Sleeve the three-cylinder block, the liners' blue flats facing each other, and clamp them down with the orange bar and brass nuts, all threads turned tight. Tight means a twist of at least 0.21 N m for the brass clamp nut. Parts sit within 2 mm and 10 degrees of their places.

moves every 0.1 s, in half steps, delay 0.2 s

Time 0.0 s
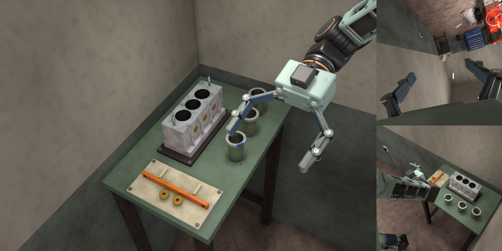C545 R517622355438532429575498434138e602538358

hold
R502502499503498501500
R507506496508494502500
R515514494521486504500
R525522491534478508500e489488467
R535528492548468512500e485484453
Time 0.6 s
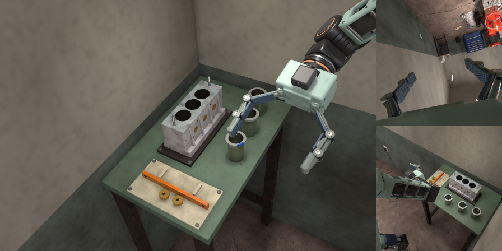C545 R519623354440535428577502436138e602537358

R545530495556458515500e490482446
R557528505564446517500e497482440
R565524514571436520500e504482434
R569514526572430522500e513484429
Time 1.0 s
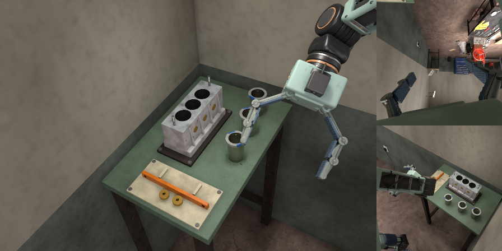C545 R527629353454556431589530465138e600534349

R571502538569424521500e522486428
R570490548565422519500
R557480562567422513500
R514464591579428511500e541496445
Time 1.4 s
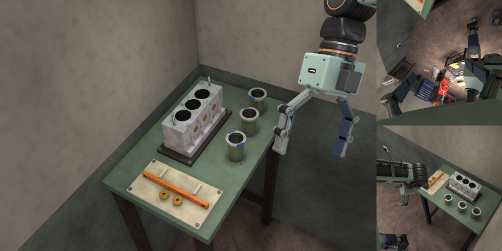C545 R542631360475583450582545535138e603531334

R451440610587444513500
R407414609587456520500
R399402581572470522500
R411408554556476522500
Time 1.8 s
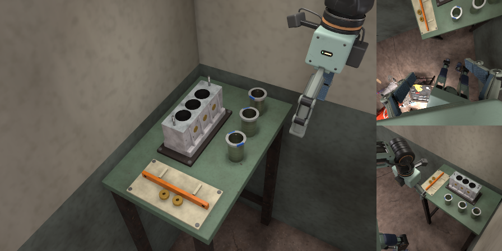C545 R540621379481598495548514586138e611530322

R434428530537484518500e519500489
R462458514520492512500
R484484504
hold
